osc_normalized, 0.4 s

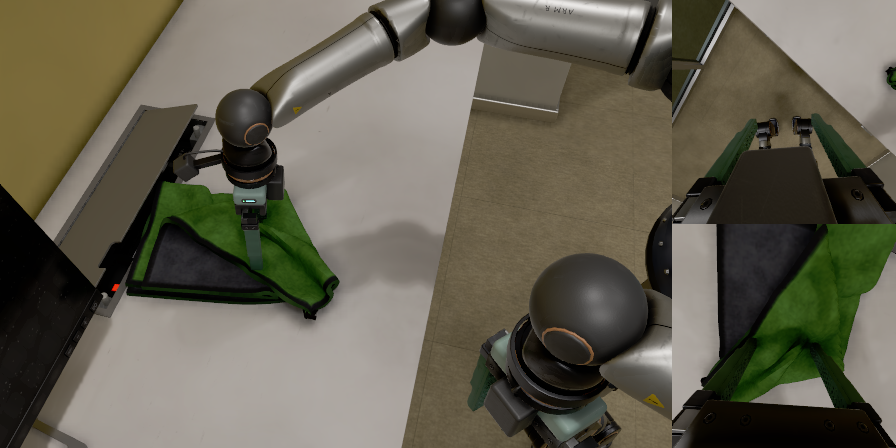R 519 -479 24, 3 0 -100, -50 -86 -1, 80. L 472 -30 213, 0 0 -100, 0 -100 0, 80. Camera 708 74 798, -30 -53 -79, -86 50 0

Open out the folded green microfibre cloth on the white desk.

[-0.156, 0.194, 0.009, -0.003, 0.004, -0.171, -1.00, 0.000, 0.000, 0.000, 0.000, 0.000, 0.000, -1.00]
